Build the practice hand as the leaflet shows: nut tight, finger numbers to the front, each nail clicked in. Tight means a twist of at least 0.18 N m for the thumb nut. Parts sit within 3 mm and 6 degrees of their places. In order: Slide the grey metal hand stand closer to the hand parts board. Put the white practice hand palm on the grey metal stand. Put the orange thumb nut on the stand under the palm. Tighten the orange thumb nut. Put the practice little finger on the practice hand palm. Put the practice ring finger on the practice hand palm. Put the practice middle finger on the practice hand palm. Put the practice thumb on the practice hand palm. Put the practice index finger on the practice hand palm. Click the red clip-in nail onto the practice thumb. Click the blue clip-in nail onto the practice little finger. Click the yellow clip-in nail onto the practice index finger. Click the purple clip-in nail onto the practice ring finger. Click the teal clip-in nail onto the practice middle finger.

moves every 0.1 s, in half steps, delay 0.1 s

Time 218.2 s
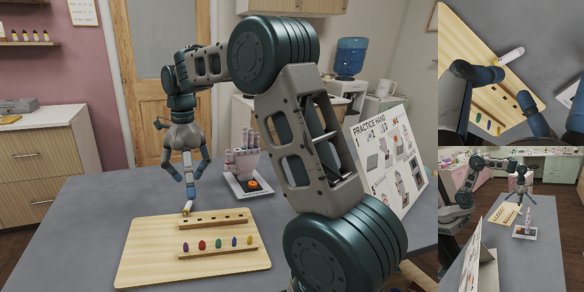C524 R477587388503600497599498517029t500476657i624500638m500524658r376500638e516505334

R497552495496530503500
R497546496496524503500
R500536500498518502500
R500522500498510502500
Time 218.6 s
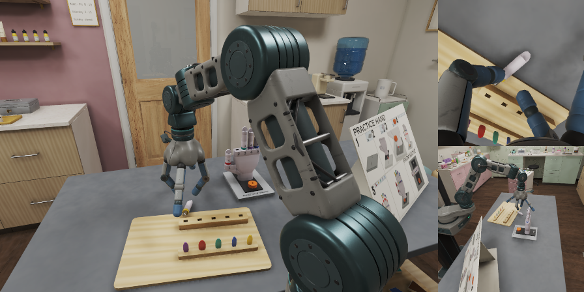C524 R476598387500600494600499494029t500476657i624500638m500524658r376500638e515507336

hold
R500502500500502500500
hold
hold
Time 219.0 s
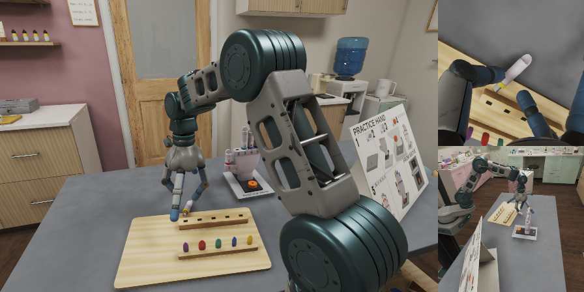C524 R475601387499600493599500489029t500476657i624500638m500524658r376500638e514508337

R500514502
R501528504
R503538504
R501536504
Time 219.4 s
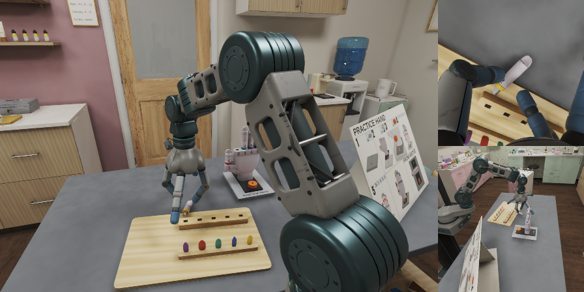C524 R476604387499600493599500489029t500476657i624500638m500524658r376500638e514509338

R500530502
R500524500
hold
hold
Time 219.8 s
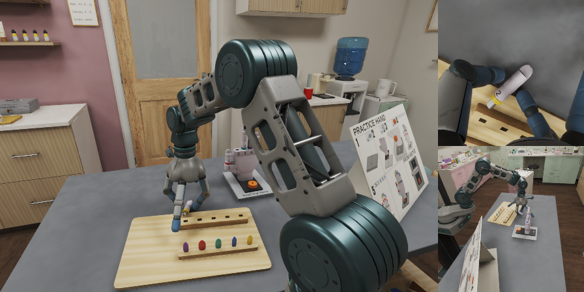C524 R476610388499600493599500489029t500476657i624500638m500524658r376500638e512511340

hold
R500500500t500505500m500495500
hold
Rt500505500m500494500
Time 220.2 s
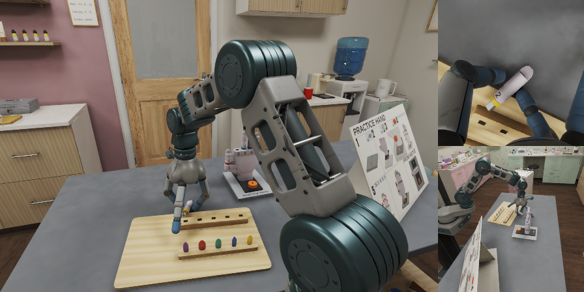C524 R476611388499600493599500489025t500478658i624500638m500522658r376500638e512511340

Rt500505500m500494500
Rt500505500m500494500
Rt500505500m500497500
Rt500502498i499500501m500495497
